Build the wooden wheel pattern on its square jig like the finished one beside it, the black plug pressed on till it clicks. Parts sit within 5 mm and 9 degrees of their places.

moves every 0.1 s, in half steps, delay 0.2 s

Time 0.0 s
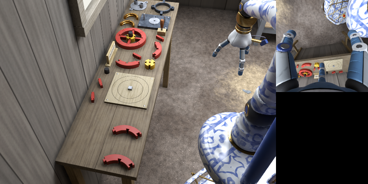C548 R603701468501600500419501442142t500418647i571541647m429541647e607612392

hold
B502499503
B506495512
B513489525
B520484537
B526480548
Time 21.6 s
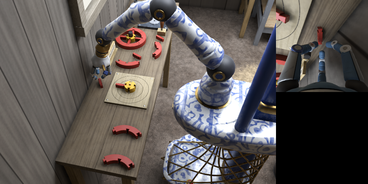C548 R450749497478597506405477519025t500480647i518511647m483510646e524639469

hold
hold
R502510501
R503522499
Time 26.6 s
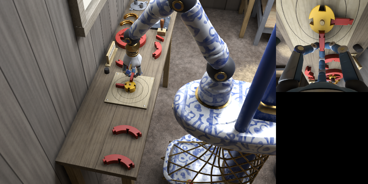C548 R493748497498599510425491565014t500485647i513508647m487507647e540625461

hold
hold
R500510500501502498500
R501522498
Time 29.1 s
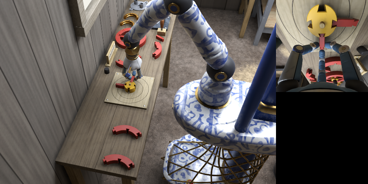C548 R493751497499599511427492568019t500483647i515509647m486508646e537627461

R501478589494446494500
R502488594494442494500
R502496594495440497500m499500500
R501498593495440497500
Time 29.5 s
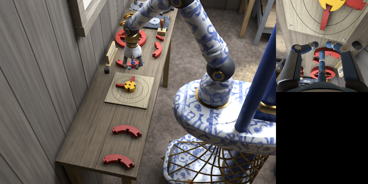C548 R494746511500600507409497541024t500480647i517510647m483510647e540626469

R501502593495440497500
R502506592497442498500
R503512590496444500500
R502514580496448500500
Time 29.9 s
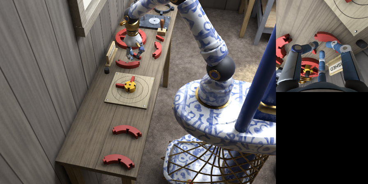C548 R494746531500600503400500499024t500480647i517510647m483510647e541632484

R501516554497464501500
R500516528499482502500
R499510509502494501500
R500504504502498501500
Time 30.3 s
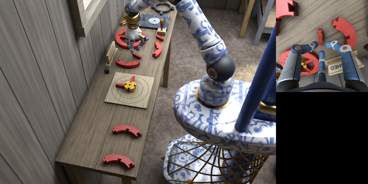C548 R495749546500600500405500468024t500480647i517510647m483510647e541640497

hold
hold
hold
R503510499500498500500
R504522500
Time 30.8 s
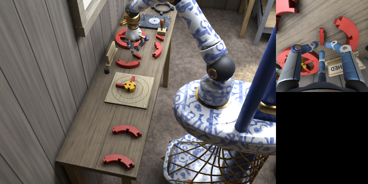C548 R495750546500600500406500466024t500480647i517510647m483510647e541641498

R502530501
R502530501
R500524500
R501518498
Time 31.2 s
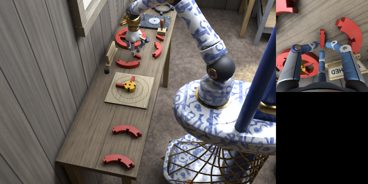C548 R495754546500600500406500465024t500480647i517510647m483510647e541643499

hold
hold
hold
Rt500505500i495497500m504498500
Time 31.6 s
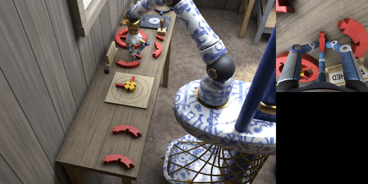C548 R495758546500600500406500465024t500480647i517510647m483510647e540645500

hold
Rt500505500m504498500
Rt500505500i495497500m505498500
Rt500501500i499499500m505497500
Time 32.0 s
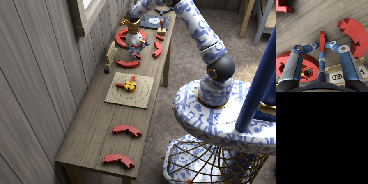C548 R495757546500600500406500465017t500484647i514509647m485508647e540645500

Rt500503498i495497497m504498498
Rt500506496i491494494m507496495
Ri492494495m505497496
R499490497500496500500m504498497
R501474491500492500500t500505498i494494497m503498498
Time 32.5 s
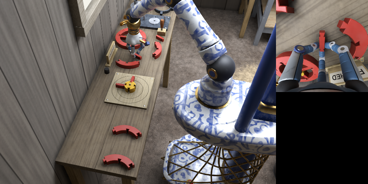C548 R495757546500600500406500465013t500485647i512508647m488507646e540645500

R498458471500480500500
R495448446501462498500
R490448418501442498500
R489456401500428500500
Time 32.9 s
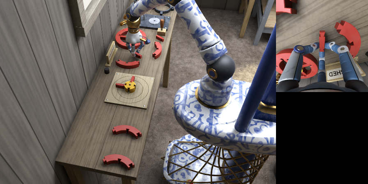C548 R495753544500600500409500458012t500485646i512508647m488506645e541641498

R489464389500422500500
R489474384501420498500
R487480383501418498500t500506497i495493496
R487486383499416497500
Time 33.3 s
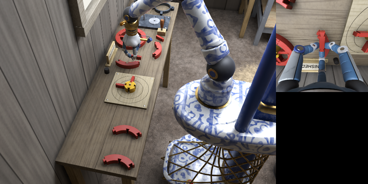C548 R493743524500600501440501420012t500485646i512508647m488506645e546631488

R487490383499416497500
R487494383499416497500
R487496383499416497500
R490500383499416497500
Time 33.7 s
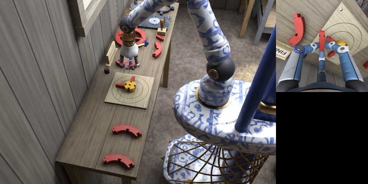C548 R490740499500600503497503400012t500485646i512508646m488506645e549625479

R490504392499424497500
R490508406499434497500t500506498i495493496m502499499
R494514431498452499500
R497522461498472499500
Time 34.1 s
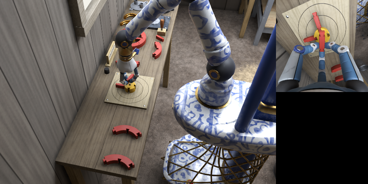C548 R487740475501600504555503416012t500485646i512507646m489506645e547624473

R498522483498488499500
R499514495
R499508497499500502500
R500504500
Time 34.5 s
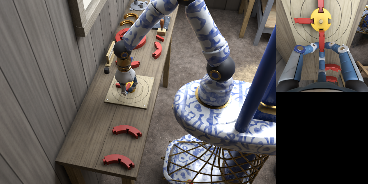C548 R486744465501600504574502432013t500485647i512507646m488506645e543625472

R499502502500500500500
hold
hold
hold
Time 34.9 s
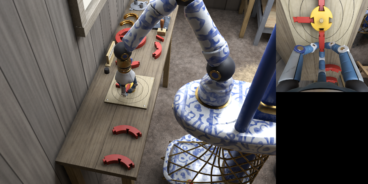C548 R486745465501600503574502432013t500485647i512507646m488506645e543626472

R500504500503502502500m501499500
R499510502507502504500
R497514501
R500516500503502502500
R500512500i495494497m501499499
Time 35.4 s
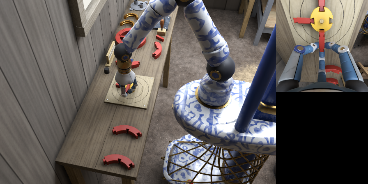C548 R486746465499600506573504432013t500485647i512507646m488507646e542626471

R500508500t500505498i496495498m500499500
hold
hold
Rt500506497
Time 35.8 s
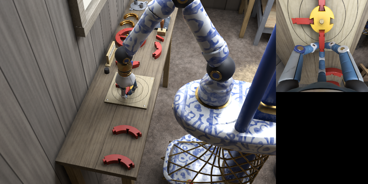C548 R486749465499600507573506431013t500485647i512508646m488507646e540627471

hold
hold
R502510501498498499500
R502520501
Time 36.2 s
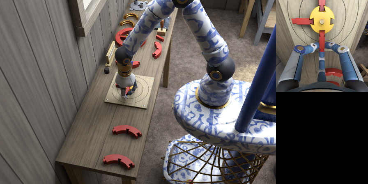C548 R486749465498600507573506431013t500485646i512508647m487506646e540627471

R500524500497500498500t500504498m501500499
R500522500496500500500
R502516501
R502510501
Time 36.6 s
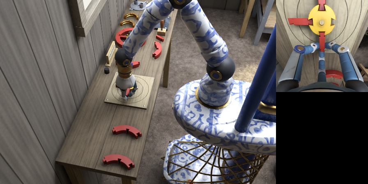C548 R486753465499600506573504432013t500486646i512508647m487506646e538629472

R500504500498500499500
hold
R500500500500500500500
hold
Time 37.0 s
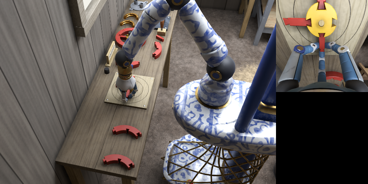C548 R486755465500600504573503432013t500485646i513508647m488507646e537630473

hold
hold
Rt500503499i498497498
R500498500t500499500i500499500
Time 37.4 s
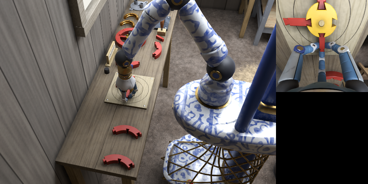C548 R486755465500600504573503432013t500485646i513508647m488507646e537630473

Ri501500500m499501500
R500494500t500498500i501501500m498501500
R500480500t500498500i502501500m497502500
R502464504500502500500t500497500i503501500m497502500e524482491
R507448523500510500500i503501500e539472493
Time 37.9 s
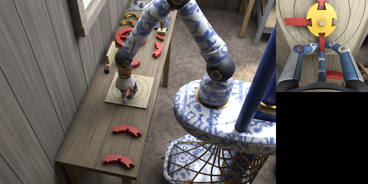C548 R486754465500600504573503432016t500483647i514509647m487507645e537630473

R515438549499524502500t500498500i503501500m498501501
R527446583499542502500m498501501
R538460608499554502500t500499500m498501501
R542472622497560501500
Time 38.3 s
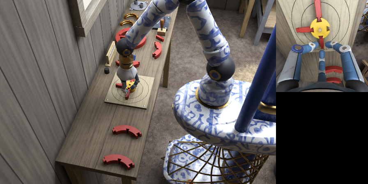C548 R488743472499600504564504423023t500480647i517510647m484509646e545624472

R542480625499562502500
R544486626500562500500
R544490626500564500500
R543494628500564500500
